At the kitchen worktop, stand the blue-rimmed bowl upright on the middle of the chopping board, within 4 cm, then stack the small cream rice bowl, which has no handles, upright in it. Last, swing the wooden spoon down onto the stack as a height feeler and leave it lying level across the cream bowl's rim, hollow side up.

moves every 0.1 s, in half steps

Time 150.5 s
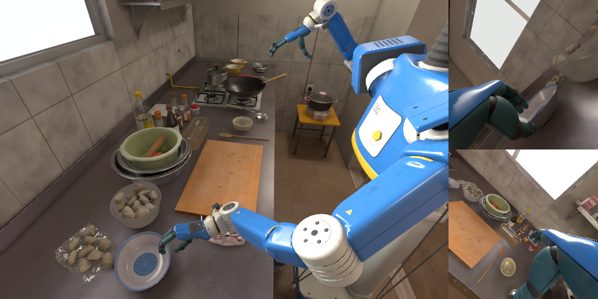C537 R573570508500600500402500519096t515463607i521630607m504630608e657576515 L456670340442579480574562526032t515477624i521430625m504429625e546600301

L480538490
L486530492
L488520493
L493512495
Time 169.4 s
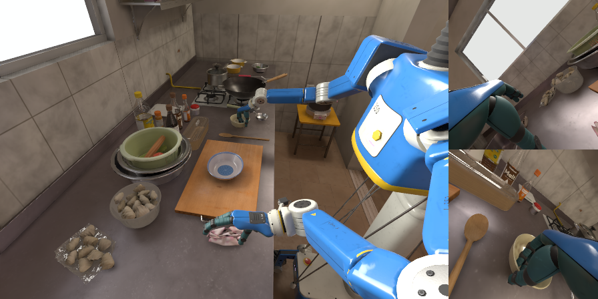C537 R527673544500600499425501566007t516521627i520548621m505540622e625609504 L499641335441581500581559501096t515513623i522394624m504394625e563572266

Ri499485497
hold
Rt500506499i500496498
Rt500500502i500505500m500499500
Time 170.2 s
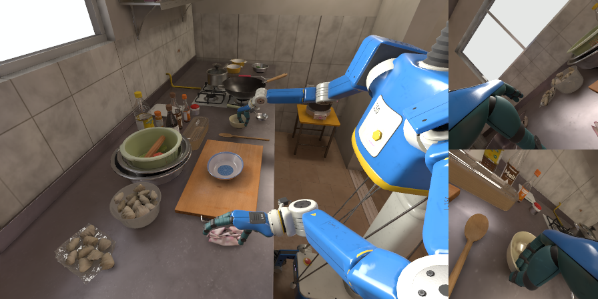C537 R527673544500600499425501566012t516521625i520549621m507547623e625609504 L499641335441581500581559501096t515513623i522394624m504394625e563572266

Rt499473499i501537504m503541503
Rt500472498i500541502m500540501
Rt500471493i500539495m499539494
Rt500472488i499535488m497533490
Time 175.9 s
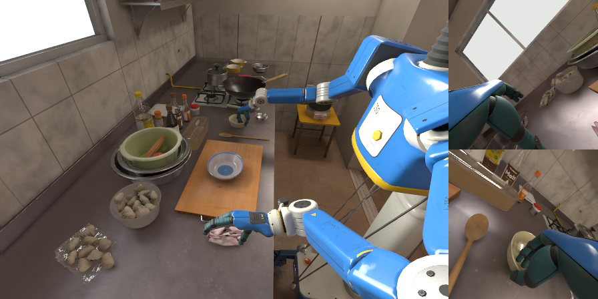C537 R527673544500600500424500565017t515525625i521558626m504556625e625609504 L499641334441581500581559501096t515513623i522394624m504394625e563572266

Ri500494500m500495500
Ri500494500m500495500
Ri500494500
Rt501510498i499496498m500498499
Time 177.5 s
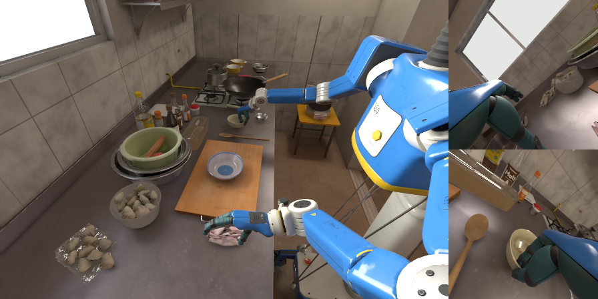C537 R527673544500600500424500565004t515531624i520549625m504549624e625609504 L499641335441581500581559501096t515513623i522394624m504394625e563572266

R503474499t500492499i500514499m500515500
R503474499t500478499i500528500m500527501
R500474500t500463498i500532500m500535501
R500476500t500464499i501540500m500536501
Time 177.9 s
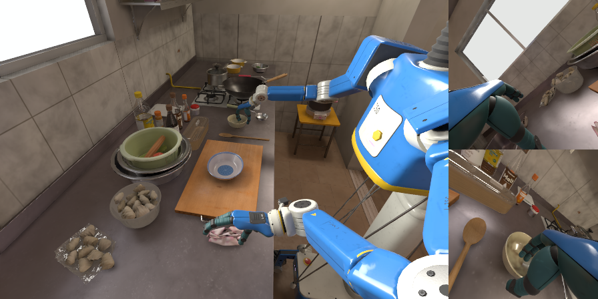C537 R527668544500600500424500565063t515502624i520579626m504581626e626608505 L499641335441581500581559501096t515513623i522394624m504394625e563572266

R497476501t500469494i501538495m500538496
R499476502t500474489i501537486m500536489
R498476506t498478485i500527485m500528486
R497478507t497485488i500517488
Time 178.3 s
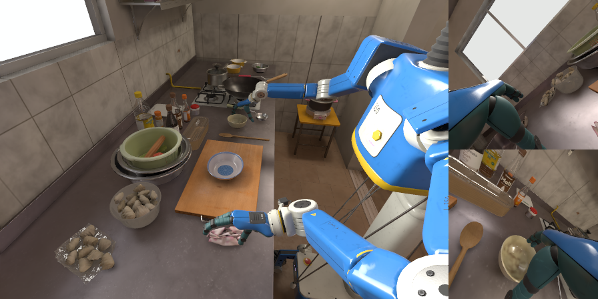C537 R527664545500600500424500565096t514469612i521622613m504622615e626606506 L499641335441581500581559501096t515513623i522394624m504394625e563572266

R494480508i501510491m500511491
R494480508
R493482508t502499499
R492482510t503499499
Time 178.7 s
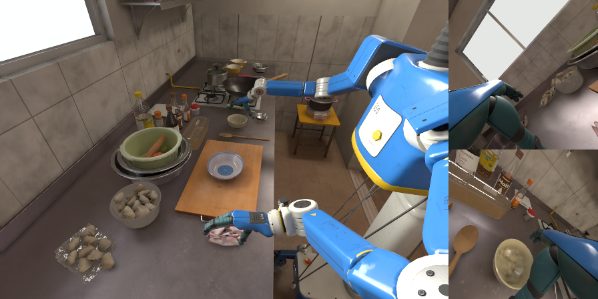C537 R525661547500600500424500565096t514464607i521629607m504630608e624605507 L499641335441581500581559501096t515513623i522394624m504394625e563572266

R491486511i500501500
R490488513
R490490513
R490490513
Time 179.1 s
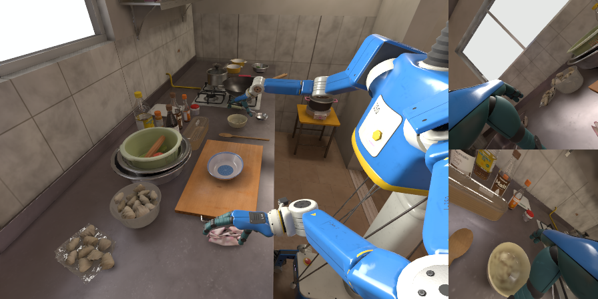C537 R523659550500600500424500565096t515464606i521630607m504630608e621603507 L499641335441581500581559501096t515513623i522394624m504394625e563572266

R490490513
R490492513
R494494508
hold
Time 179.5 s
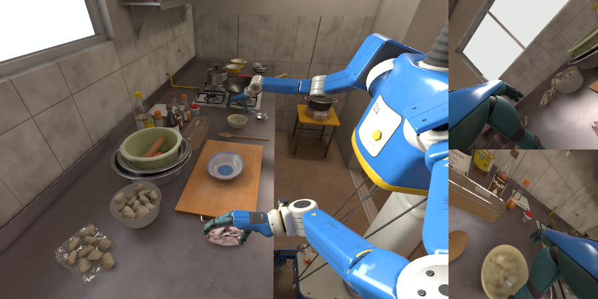C537 R521658552500600500424500565096t515464606i521630607m504630608e618603507 L499641335441581500581559501096t515513623i522394624m504394625e563572266

hold
hold
R498520499t500502501i500498501m500499501
R496544500t500506504i499495503m500497501
R494560498t500502502i500498502m500499501
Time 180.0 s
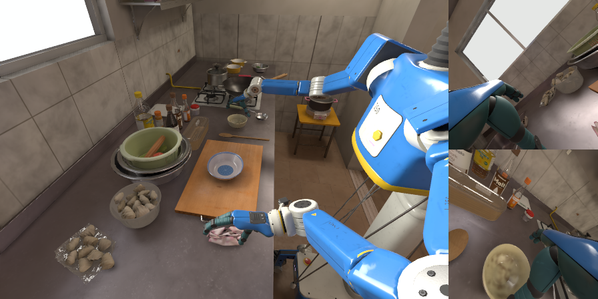C537 R520663552500600500424500565096t515466608i521628608m504629608e616604506 L499641334441581500581559501096t515513623i522394624m504394625e563572266

R496554498t500506504i500496503m500497501
R499544497t500510506i500493504m500496502
R503530499t499500500i500500501m501500500
R503516499t500495497i500504498m500501501
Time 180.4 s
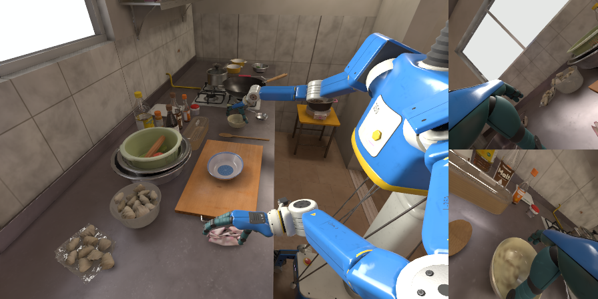C537 R520673552500600500424500565096t515473613i521623612m504626610e613607503 L499641335441581500581559501096t515513623i522394624m504394625e563572266

Rm500502500
hold
hold
R504496500t500504504i500495504m500496504
hold
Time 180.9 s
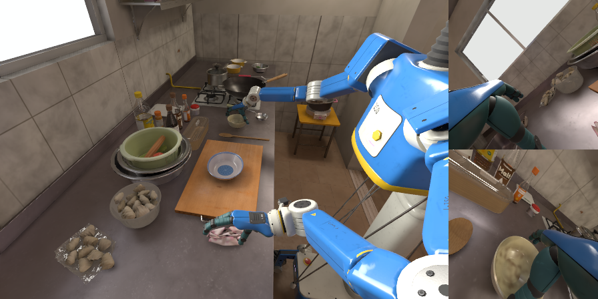C537 R520674552500600500424500565096t515467609i521627610m504627611e613607503 L499641335441581500581559501096t515513623i522394624m504394625e563572266

R504496500498502499500t500504504i500495504m500495504
Rt500503502i500495504m500495504
R501496498499500502500i500495504m500495504
Rt500502501i500495504m500495504
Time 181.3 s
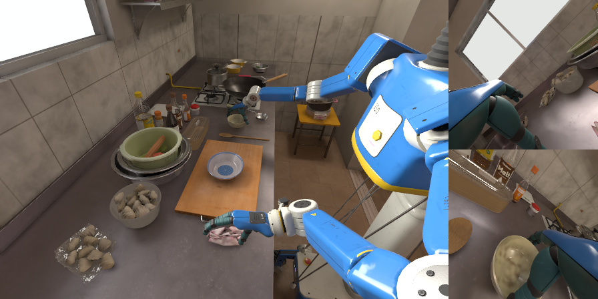C537 R520673552500600499425500566096t515472614i521620615m504621616e613607503 L499641335441581500581559501096t515513623i522394624m504394625e563572266

Rt500502502i500495504m500495504
Rt500502502i500494504m500494504
Rt500503502m500494504
Rt500504502i500499500m500494503
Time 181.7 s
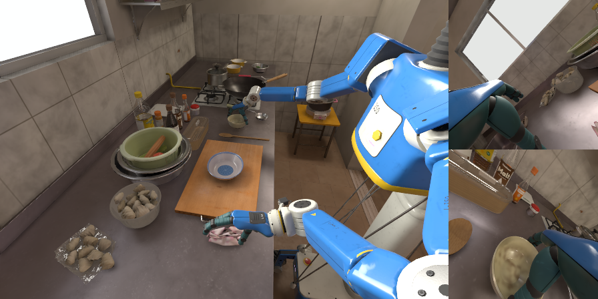C537 R520673552499600500424500565096t515475616i521615619m504614621e613607503 L499641335441581500581559501096t515513623i522394624m504394625e563572266

Rt500505502m500494503
Rt500499500m500494503
Rt500498498m500495502
Rt500499500i500499501m500499500
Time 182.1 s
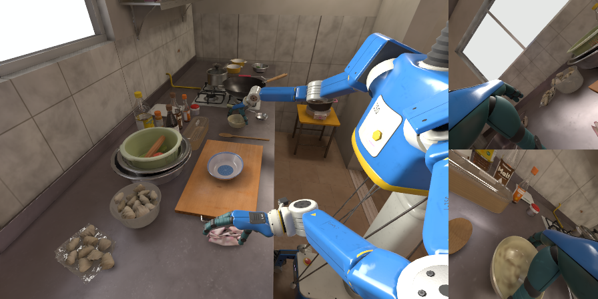C537 R520673552500600500424500565096t515475616i521616618m504608625e613607503 L499641335441581500581559501096t515513623i522394624m504394625e563572266

Rt500511505i500494503m500498500
Rt500520507i500488504m500495500
Rt500525507i500485504m500493501
Rt501523506m500492501
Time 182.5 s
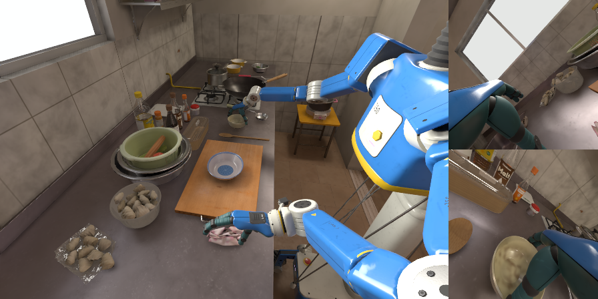C537 R520673552500600499424500565096t515480619i521613619m504608624e613607503 L499641334441581500581559501096t515513623i522394624m504394625e563572266

Ri499486505m500491502
hold
Rt500520505i499485505m500490501
R500500500
hold
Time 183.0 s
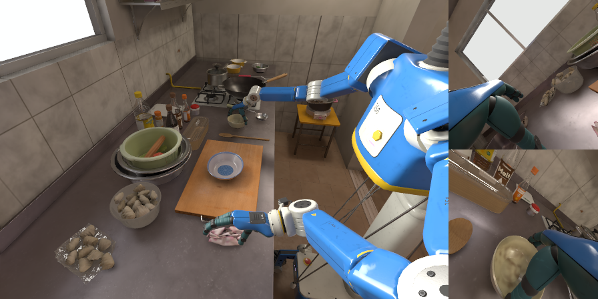C537 R520673552500600499424500565096t516482619i521614619m504608624e613607503 L499641334441581500581559501096t515513623i522394624m504394625e563572266

hold
Rt498519504
hold
R501496498
R501480498
R501458498
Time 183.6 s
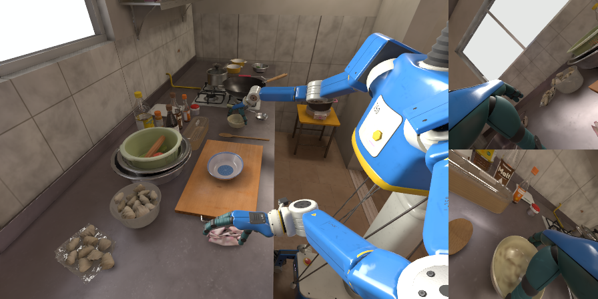C537 R520673552500600499424501565096t515482620i521615619m504609624e613607503 L499641334441581500581559501096t515513623i522394624m504394625e563572266

R499430491502500501500
R499416476t498517504i500483506m500488502
R494418446
R488434417
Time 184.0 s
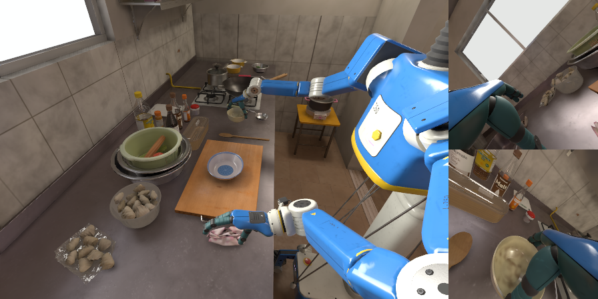C537 R519659548500600500424500565096t515482619i521615619m504609624e617604506 L499641335441581500581559501096t515513623i522394624m504394625e563572266

R483458398501500498500e505506498
R481476388e497512490
R482488385
R482490385
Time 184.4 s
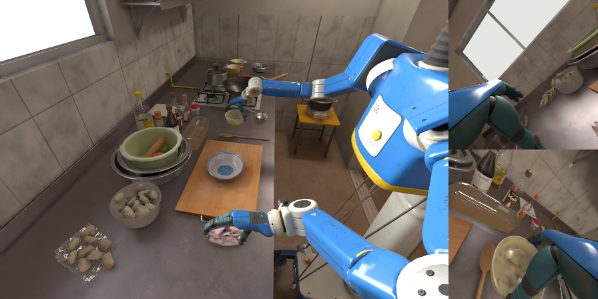C537 R515654527500600501425500566096t515482619i521615619m504609624e618607504 L499641335441581500581559501096t515513623i522394624m504394625e563572266

R482490387
R482490387
R482490385
R482490387
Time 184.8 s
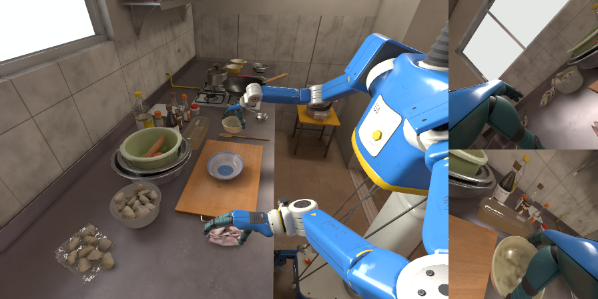C537 R511653504500600501425500566096t515482619i521615619m504609624e613612499 L499641335441581500581559501096t515513623i522394624m504394625e563572266

R482490387
R482490387e456518465
R482488387t499516504i499482506m501488502e455516462
R483490387e453516457
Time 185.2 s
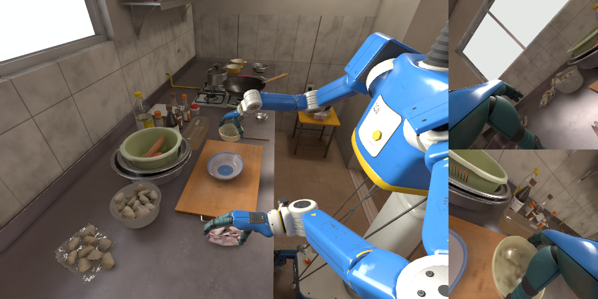C537 R507651482500600501425500566096t515482619i521615619m504609624e605616492 L499641334441581500581559501096t515513623i522394624m504394625e563572266

R483490387e451518450
R483490387e448516447
R483490389e447512444
R483494389e449510440
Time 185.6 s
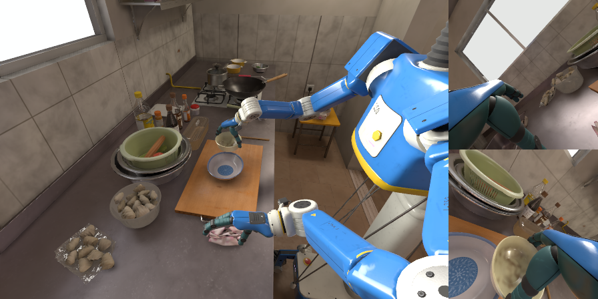C537 R504650460500600500424500566096t515482619i521614619m505608624e596619482 L499641334441581500581559501096t515513623i522394624m504394625e563572266

R485506399e457510441
R488520413e468510446
R493538439
R495548464
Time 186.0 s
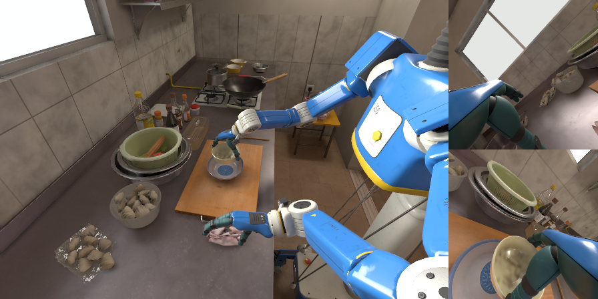C537 R501654442501600501425500566096t515481619i521614619m505608624e589622471 L499641334441581500581559501096t515513623i522394624m504394625e563572266

R500550485
R502540496
R504522502
Rt499515504m500488502
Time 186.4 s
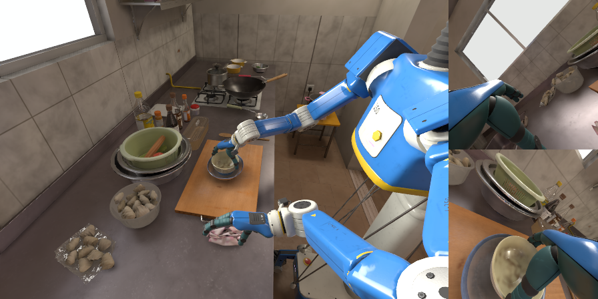C537 R500663440501600500424500566096t515481619i521614619m505608624e590624468 L499641334441581500581559501096t515513623i522394624m504394625e563572266

hold
hold
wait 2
R505496504
hold
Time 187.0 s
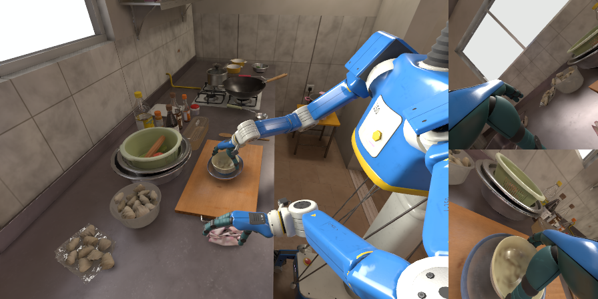C537 R500663440501600500424500565096t515481619i521614619m504608625e591624468 L499642334441581500581559501096t515513623i522394624m504394625e563572266

hold
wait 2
R502498501499500502500
R502502501
R503506499
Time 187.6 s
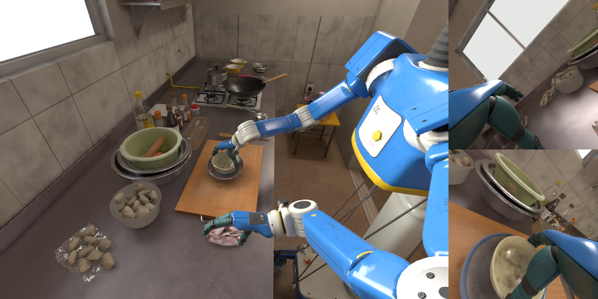C537 R500664440500600500424500566096t515481619i521614619m504608625e591624468 L499641334441581500581559501096t515513623i522394624m504394625e563572266

R503506499
R504506500
R504504502
R504506502
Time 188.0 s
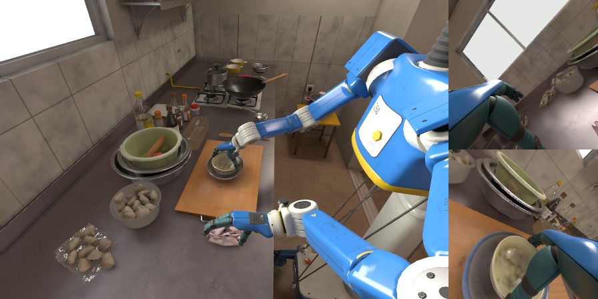C537 R500665440500600500424500565096t515481619i521614619m504608625e591625468 L499641334441581500581559501096t515513623i522394624m504394625e563572266

R502496501t499514503i499482505
hold
hold
hold
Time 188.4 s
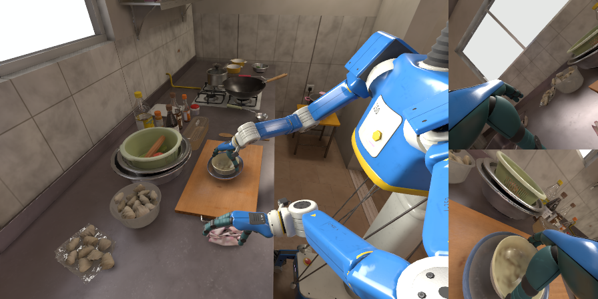C537 R500665440500600500424500565096t516481619i521614619m504608625e591625468 L499642334441581500581559501096t515513623i522394624m504394625e563572266

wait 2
Rt499509502i500488504m500492501
Rt500502500i500497501m500498500
Rt500498499i500501499m500501499
Rt499496498i500503498m500503498
R504496502t500494497i500506496m500509495
Rt501492495i500508494m500511492
